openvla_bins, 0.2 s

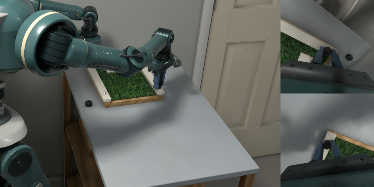R 73 -37 1864, -8 85 53, -59 39 -71, 25. L -219 -140 1993, -8 85 53, -60 -46 65, 26. Base. Camera 1001, 7 -85 -53

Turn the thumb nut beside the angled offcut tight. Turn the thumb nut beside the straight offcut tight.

128 128 128 128 128 128 47 128 128 128 128 131 130 39 128 128 128
